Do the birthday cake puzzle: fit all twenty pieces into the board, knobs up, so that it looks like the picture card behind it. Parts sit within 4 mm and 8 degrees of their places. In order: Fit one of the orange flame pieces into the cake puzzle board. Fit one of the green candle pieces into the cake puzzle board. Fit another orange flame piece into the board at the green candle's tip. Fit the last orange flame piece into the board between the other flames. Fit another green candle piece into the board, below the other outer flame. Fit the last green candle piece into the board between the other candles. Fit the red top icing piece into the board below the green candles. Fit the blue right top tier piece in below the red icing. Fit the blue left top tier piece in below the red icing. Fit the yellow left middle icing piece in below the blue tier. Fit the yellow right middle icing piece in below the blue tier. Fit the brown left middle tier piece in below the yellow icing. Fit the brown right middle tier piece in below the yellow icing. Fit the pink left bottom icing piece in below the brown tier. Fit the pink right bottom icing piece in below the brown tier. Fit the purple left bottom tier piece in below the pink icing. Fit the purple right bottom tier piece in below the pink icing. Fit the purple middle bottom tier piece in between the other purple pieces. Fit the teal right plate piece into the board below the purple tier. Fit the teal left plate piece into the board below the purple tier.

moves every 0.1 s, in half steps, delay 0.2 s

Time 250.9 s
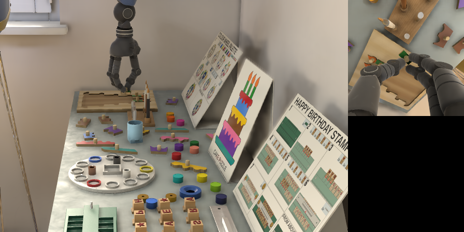C518 R460635767499600500419499441002t500488677i515515679m485510678e495508674

R530522614e465516595
R524522587
R516518557
R507512522
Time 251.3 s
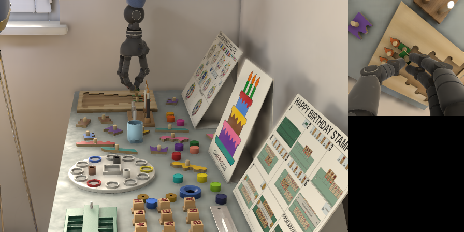C518 R466640790499600500419499441002t500488677i515515679m485510678e488512693

hold
hold
hold
hold
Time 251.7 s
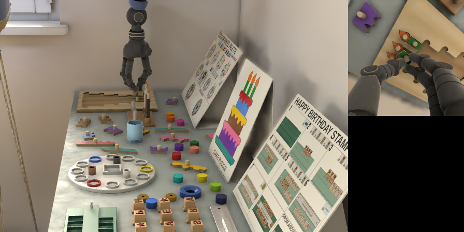C518 R467642793500600500419500441002t500488677i515515679m485510678e487513695

R496508498496472505500
R495516496492448510500
R496520498493458507500
R496518501
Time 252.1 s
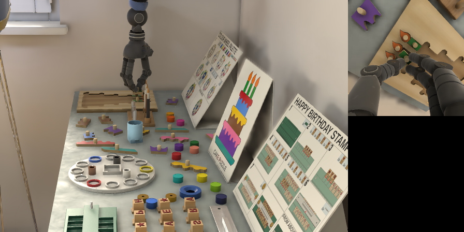C518 R467643792497600498431496428002t500488677i515515679m485510678e487512697

R494516499
R497512499
R500510500
R500506500
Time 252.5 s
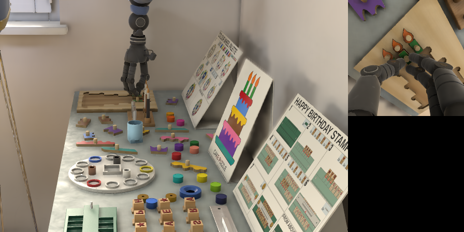C518 R467647792496600496437494423002t500488677i515515679m485510678e485514700

R500504500
hold
hold
hold
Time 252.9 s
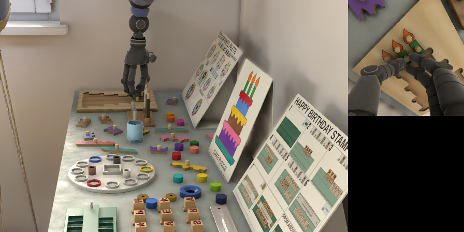C518 R467649792496600496437494423002t500488677i515515679m485510678e485515700

Rt500501500i500498500
Rt500501500i500499500
Rt500498500i500502500m500502500
Rt500497500i500503500m500503500
Rt500496500i500504500m500505500
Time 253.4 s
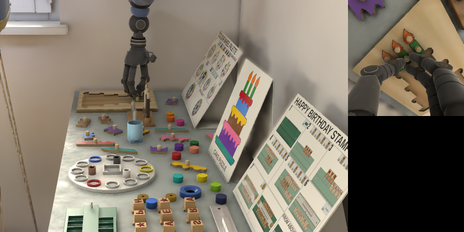C518 R467649792496600496437494423003t500487677i515516679m485510678e485515700

Rt500494500i500505500m500507500
Ri500501499
hold
Rt500498500
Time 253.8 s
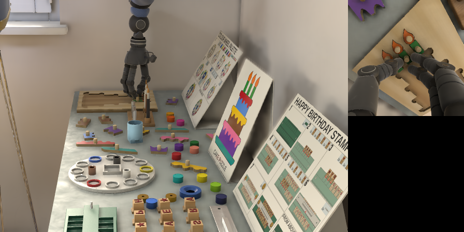C518 R467649792496600496437494423014t500482677i515520679m485517678e485515700

hold
Rt500498500
hold
R498492501t500498500
R498480501
R494470492500502500500
R486460476500506500500
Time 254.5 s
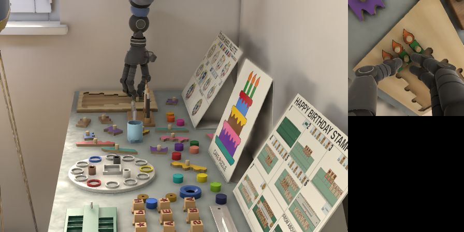C518 R467647792496600496437494423017t500479676i515519678m485518678e485514699

R472462447502514499500t500501500
R457472413505524497500
R451484386506530498500e540504387
R450488377506532498500
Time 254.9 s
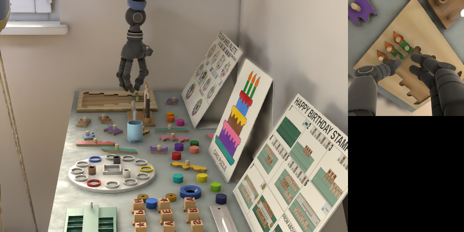C518 R462640782497600498429497429016t500480676i515519678m485518678e491511688

R454490379502534499500
R457490380500534500500
R461494380498534501500
R464496377496532501500e514504402
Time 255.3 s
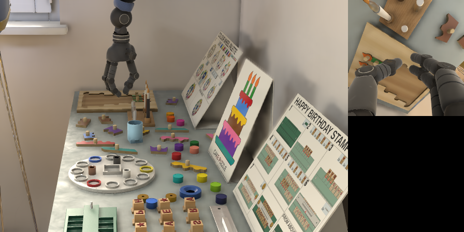C518 R453638757499600502415500448016t500480676i515519678m485518678e497512665

R468498375496532501500e510502402
R473498376497534499500e506506393
R477502374498534501500e501508382
R481504373498532501500
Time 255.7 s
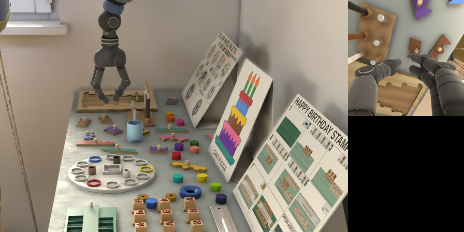C518 R447638731500600502405500470016t500480676i515519678m485518678e499514644

R486504377497532499500
R489506375496532501500
R493508377496532501500e479500367
R498508377498532501500e468496358
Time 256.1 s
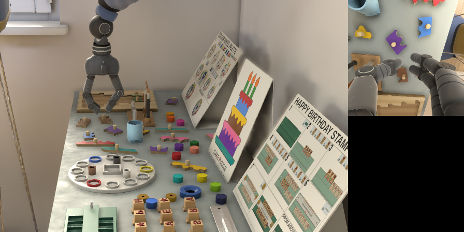C518 R444639704500600501400500493016t500480676i515519678m485518678e497515618

R499510390497530499500
R500514416497522499500
R498514451498512501500
R498508479
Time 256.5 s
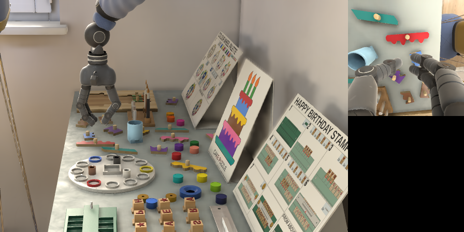C518 R445642682500600500401500514016t500480676i515519678m485518678e491515594

R501500497
R499496503499500498500
hold
hold
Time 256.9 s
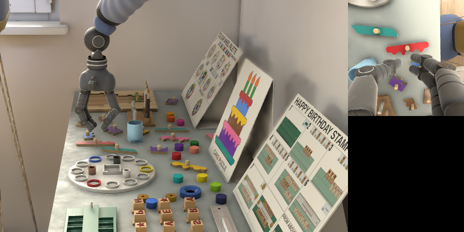C518 R445643679500600500401500516016t500480676i515519678m485518678e489516590

R495506484
R491516472500502500500
R491524475
R495528489
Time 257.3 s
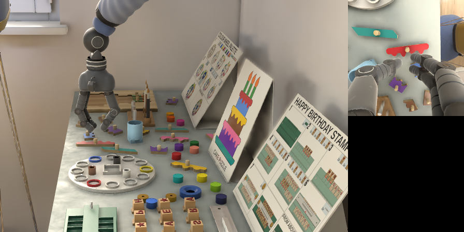C518 R444645676500600500401500516016t500480676i515519678m485518678e488517586

R496526498
R498520501e494510492
R498510501
hold
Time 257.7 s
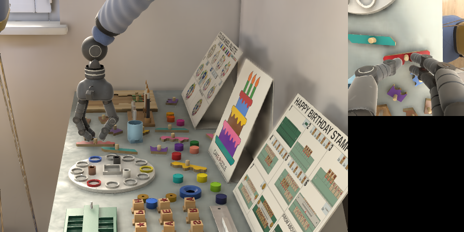C518 R444650674500600500401500517016t500480676i515519678m485518678e486521585

hold
hold
hold
hold
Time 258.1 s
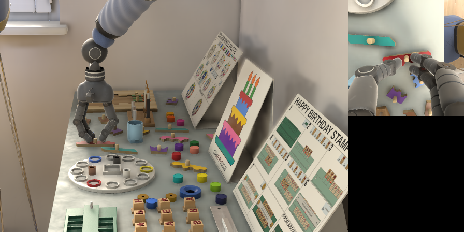C518 R444651674500600500401500517016t500480676i515519678m485518678e486521585

R498498504
hold
R497498502
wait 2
Rt500505500i500495500m500495500
hold
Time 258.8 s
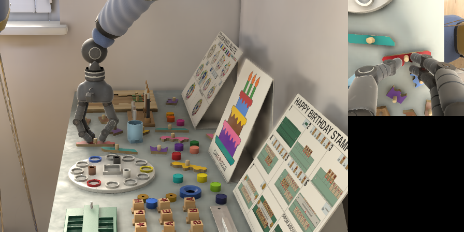C518 R444651674500600500401500517016t500480676i515519678m485518678e486521585

Rt500505500i500495500m500495500
Rt500505500i500495500m500495500
Rt500505500i500495500m500495500
Rt500499500i500500499m500495500
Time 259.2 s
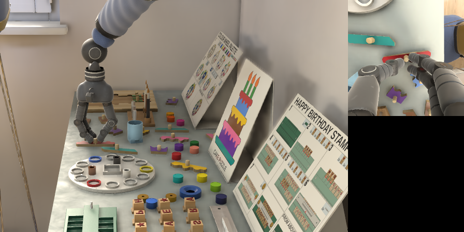C518 R444651674500600500401500517006t500485676i515514678m485513678e486521585

Rt500502499i500497499m500499499
Rt500505498i500495498m500498499
R498492501m500499499
R498482501
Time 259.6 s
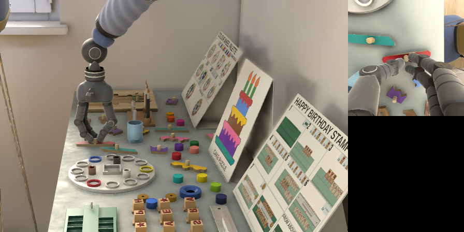C518 R444651674500600500401500517002t500487677i515513678m485509678e486521585

R499464506500498500500
R499444513500496500500
R504440543500484500500
R509452585498468501500e541464595
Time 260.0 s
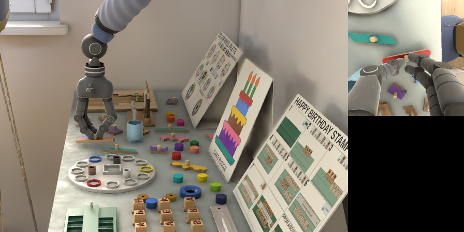C518 R444644675500600500401500515001t500488676i515514678m485508677e488517585

R516468619497456499500e548474631
R518476632497450499500e541482641
R516480633500448500500e528486630
R515482632500448500500e522484624
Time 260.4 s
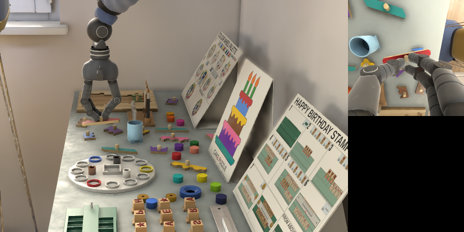C518 R447637696500600499401500487001t500488676i515514678m485508677e496511611

R516482629500450500500e515486620
R516482633502450499500e509482619
R516484633502450499500
R516488633502448499500
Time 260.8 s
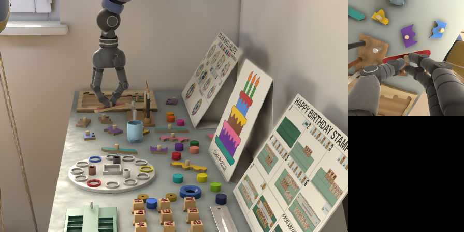C518 R450633723500600499412500452001t500488676i515514678m485508677e500508638

R515498632500448500500
R517510630500448500500
R516516633502450499500e480500611
R517518630502450499500e477498606
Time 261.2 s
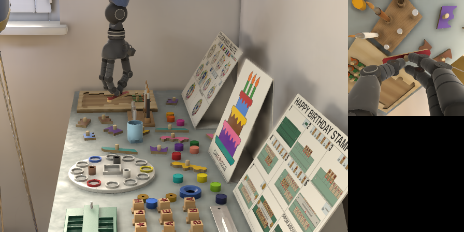C518 R454633751500600499436499423001t500488676i515514678m485508677e498506663

R516518633502450499500e471500608
R517520630502450499500e465502607
R516520614502456499500e465502593
R510524587502466499500e469506573
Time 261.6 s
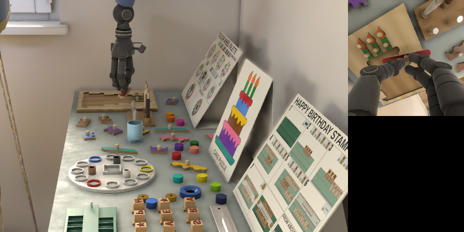C518 R458637778499600499468499405001t500488676i515514678m485508677e491506688

R505518552503480498500
R502508521503492498500
R501500502
hold
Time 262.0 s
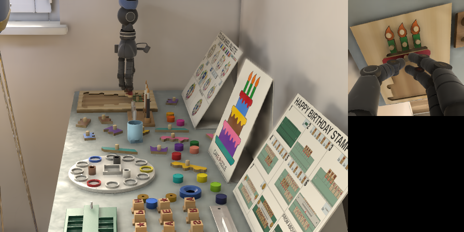C518 R459641791500600499484499401001t500488676i515514678m485508677e487507699

hold
hold
hold
R499500498
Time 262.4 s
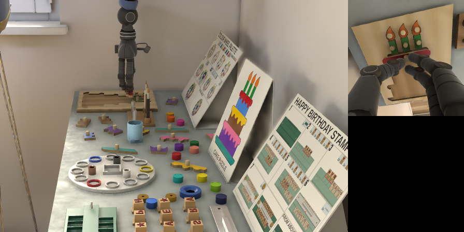C518 R459641791500600500484500401001t500488676i515514678m485508677e487507699

hold
hold
hold
R494508499498500494500
R493518497496500491500
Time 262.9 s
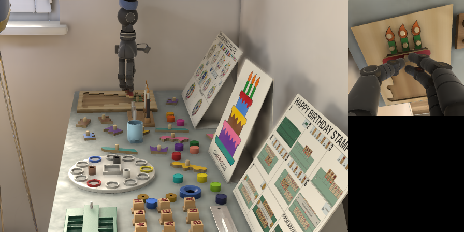C518 R460642791500600500484500401001t500488676i515514678m485508677e487507698

R492520498
R497516499
R497516499
R497514499
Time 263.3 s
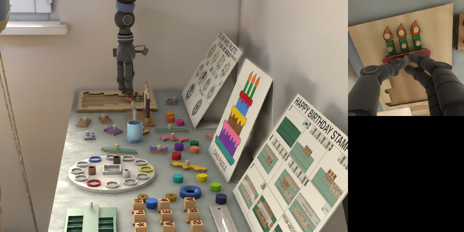C518 R459645790504600498484499401001t500488676i515514678m485508677e485509701

R498510501
R500506500
R500504500
hold
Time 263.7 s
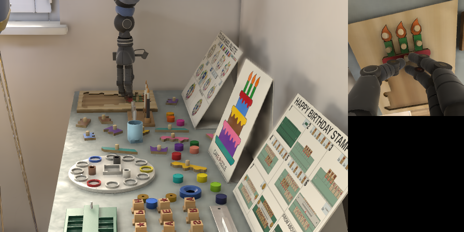C518 R459648790504600498484499401001t500488676i515514678m485508677e485511702

hold
Rt500502499
Rt500501500i500498500
Rt500499500i500501500m500501500
Rt500498500i500502500m500503500
Rt500496500i500503500m500504500
Rt500495500i500504500m500505500
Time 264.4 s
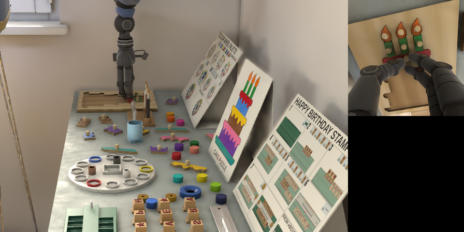C518 R459649790504600498484499401003t500487676i515515679m485509677e485511701

Rt500493500i500504499m500507500
Rt500494500i500502499
Rt500495501m500505501
hold
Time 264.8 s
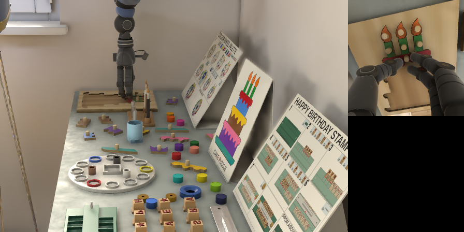C518 R459649790504600498484499401013t500481676i515519678m485515677e485511701

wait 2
R498496501
R498488501
R498476497500502500500t500501500
R495464482500510500500
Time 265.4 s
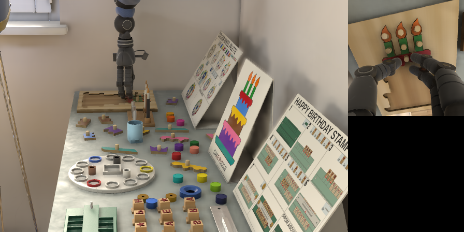C518 R459648790504600498484499401018t500478677i515519678m485518678e485511701

R489458462500520500500
R481466428503534501500t500501500
R474478400503548501500
R470486383503556501500
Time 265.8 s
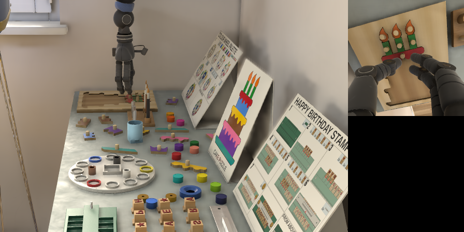C518 R458641785504600499474500403017t500479677i515519678m485518678e489507693

R468488382501558502500
R470492383499556503500e527512396
R470494386499556503500
R470496386499558503500e517508402
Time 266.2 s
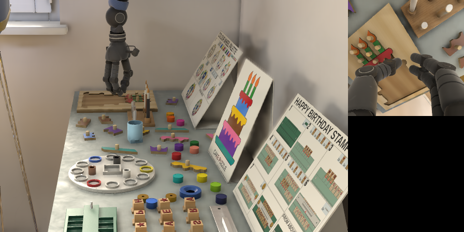C518 R452638761503600500439502421016t500480677i515519678m485518678e496511671

R470498386498558501500e517480417
R470500383498558501500e514474419
R471500387499556503500
R469506384499556503500
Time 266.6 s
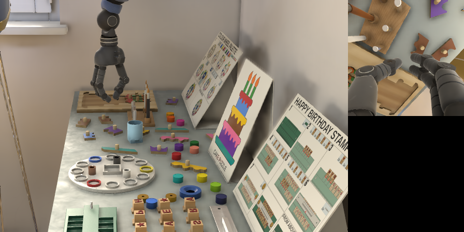C518 R447638737502600500412502452016t500480677i515519678m485518678e499508653

R470508386499556503500
R470510386498556501500e494522389
R471510392500554500500e489516392
R473514412500544500500
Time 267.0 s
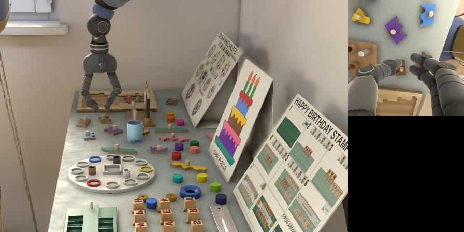C518 R441639713500600500400500491016t500480677i515519678m485518678e499513630

R481514438498532501500
R491508468498516501500
R496502491
hold
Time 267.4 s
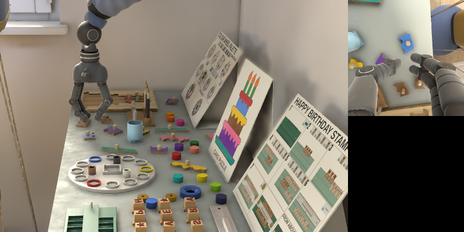C518 R437643696500600500402500520016t500480677i515519678m485518678e497516616

hold
hold
hold
R495506484500502500500
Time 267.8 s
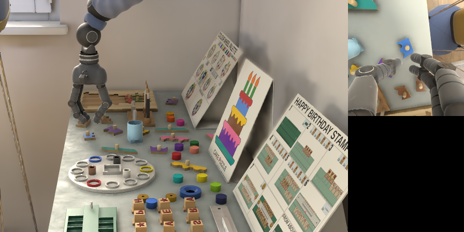C518 R437643695500600500402500520016t500480677i515519678m485518678e497516616

R491516472
R491526475
R494528487
R496526498
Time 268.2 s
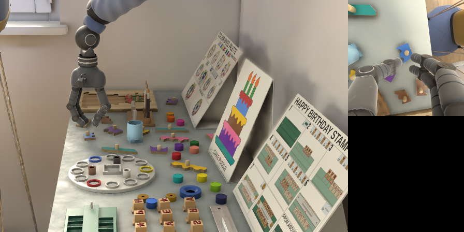C518 R436646691500600500402500521016t500480677i515519678m485518678e495519611

R497522502
hold
R498502501
hold
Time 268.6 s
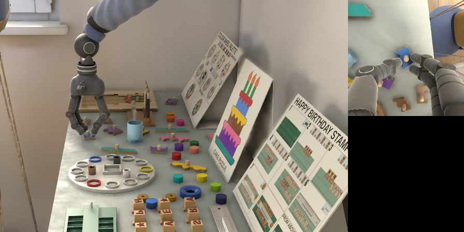C518 R435651691500600500402500521016t500480677i515519678m485518678e494523611

hold
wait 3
R498496504
hold
hold
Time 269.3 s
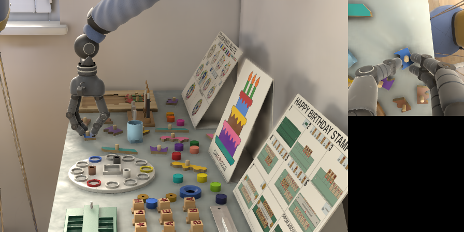C518 R435651691500600500402500521016t500480677i515519678m485518678e494523610

hold
Rt500506500i500495500m500495500
hold
Rt500506500i500495500m500495500
Rt500506500i500495500m500495500
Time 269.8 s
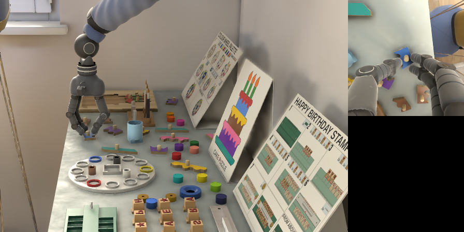C518 R435651691500600500402500521011t500483677i515517678m485516678e494523611

Rt500506500i500495500m500495500
Rt500500499i500500499m500495500
Rt500503499i500498499m500499500
Rt500506497i500495498m500499499
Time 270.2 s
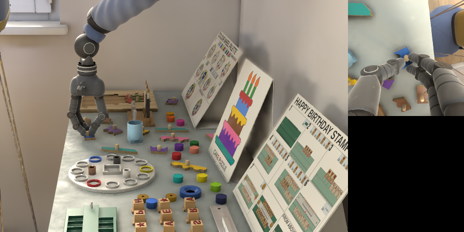C518 R436651691500600500402500521002t500487678i515514679m485510678e494523611

R498492501m500499499
R498482501i500494498e503482498
R499464506
R499446513
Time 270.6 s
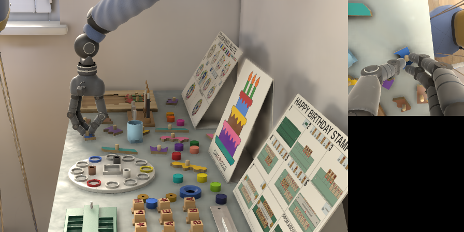C518 R435650691500600500402500521000t500489677i515515678m485508677e494522611

R507442539500502500500
R515452577500506500500
R521468608498508501500e517472599
R525480620497506499500
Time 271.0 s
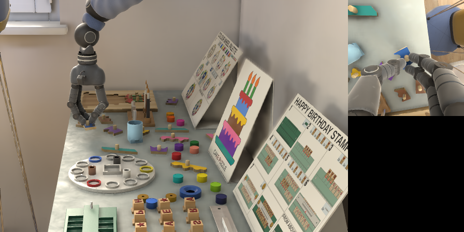C518 R437640696500600501402500522000t500489676i515515678m485508677e498514619

R526488619499506498500
R525490618500508500500
R525492618500508500500e499496589
R525494620502508499500e494498593
